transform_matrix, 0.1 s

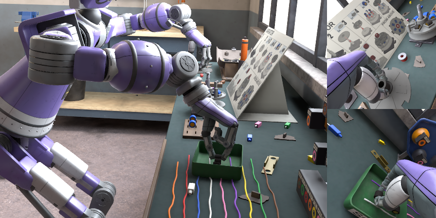R 520 -391 25, -2 -17 -98, 99 -12 0, 4, tips 15 33 124, 16 59 126, 7 45 63, -10 43 56. L 474 308 113, 0 0 -100, -87 50 0, 16, tips 15 -29 124, 24 -60 125, 6 -60 125, -10 -43 55. Base. Camera 448 -1292 400, -7 96 -29, 100 7 2
right matrix: 0.122 0.992 -0.024 0.520 0.977 -0.125 -0.174 -0.391 -0.175 -0.003 -0.984 0.025; gripper: 0.004; thumb: 0.015 0.033 0.124; index: 0.016 0.059 0.126; middle: 0.007 0.045 0.063; ring: -0.010 0.043 0.056
left matrix: -0.500 -0.866 -0.002 0.474 -0.866 0.500 0.002 0.308 -0.001 0.003 -1.000 0.113; gripper: 0.016; thumb: 0.015 -0.029 0.124; index: 0.024 -0.060 0.125; middle: 0.006 -0.060 0.125; ring: -0.010 -0.043 0.055
base: 0.000 0.000 0.000

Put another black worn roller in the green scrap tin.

right matrix: 0.123 0.992 -0.024 0.520 0.977 -0.125 -0.174 -0.392 -0.175 -0.002 -0.985 0.025; gripper: 0.005; thumb: 0.015 0.032 0.124; middle: 0.007 0.044 0.063; ring: -0.010 0.041 0.056
left matrix: -0.500 -0.866 -0.002 0.473 -0.866 0.500 0.002 0.307 -0.001 0.003 -1.000 0.114; gripper: 0.001; thumb: 0.016 -0.048 0.118; index: 0.021 -0.050 0.121; middle: 0.006 -0.050 0.120
